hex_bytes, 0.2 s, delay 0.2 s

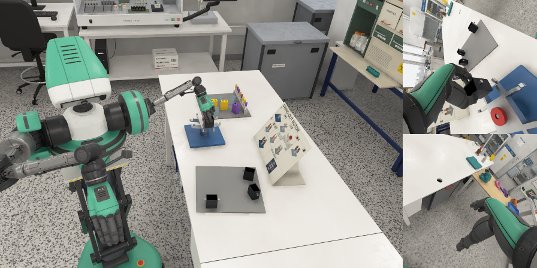R -218 791 578, 0 100 0, 48 0 -88, 96, tips 15 -12 123, 21 106 124, 4 106 125, -13 107 122, -28 104 102. L 96 1054 1510, 37 93 8, -21 0 98, 33, tips 15 -22 124, 24 -70 126, 6 -70 125, -10 -43 56, -22 -42 51. Base. Camera 1245, 3 61 79, 100 -5 0

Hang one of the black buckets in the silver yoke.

80080080080080080000080080080080080080080080080080080080080080080081F7FE850800800800CFC800800800800800800800800800800800800800800800800800800
